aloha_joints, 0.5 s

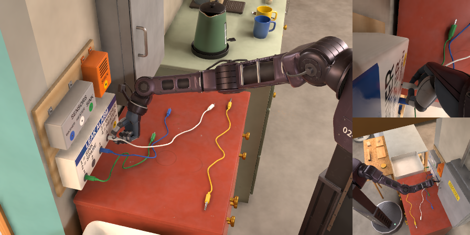R joints -2 53 24 50 84 -61 122, 399 -605 99, 97 7 -25, -26 7 -96, 1, tips 11 29 90, 15 47 92, 5 38 53, -9 37 47, -19 35 43. Torso joints 888. Base. Camera 840 211 991, -49 -57 -66, -76 65 0
[-0.033, 0.925, 0.410, 0.875, 1.471, -1.057, 2.128, 0.01, 0.011, 0.029, 0.090, 0.015, 0.047, 0.092, 0.005, 0.038, 0.053, -0.009, 0.037, 0.047, -0.019, 0.035, 0.043, 0.888, 0.000, 0.000, 0.000]

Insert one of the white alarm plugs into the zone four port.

[-0.004, 0.932, 0.402, 0.836, 1.474, -1.063, 2.103, 0.00, 0.017, 0.045, 0.081, 0.020, 0.030, 0.080, 0.005, 0.038, 0.053, -0.009, 0.037, 0.047, -0.019, 0.035, 0.043, 0.888, 0.000, 0.000, 0.000]
